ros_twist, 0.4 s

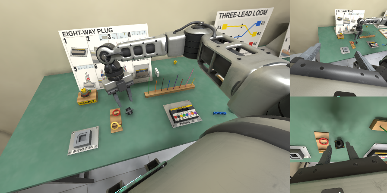R 404 -95 63, -30 -3 -95, 9 -100 0, 45. L 207 334 387, 72 -47 -51, -58 -81 -8, 110. Base. Head -29 50. Camera 107 -37 447, 56 -31 -77, -48 -88 0

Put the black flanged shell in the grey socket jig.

right_twist: {linear: {x: -0.001, y: 0.001, z: -0.003}, angular: {x: -0.01, y: 0.00, z: -0.02}}
right_gripper: {position: 0.045}
left_twist: {linear: {x: 0.000, y: 0.000, z: 0.000}, angular: {x: 0.00, y: 0.00, z: 0.00}}
left_gripper: {position: 0.110}
cmd_vel: {linear: {x: 0.000, y: 0.000}, angular: {z: 0.000}}
head: {pan: 0.00, tilt: 0.00}
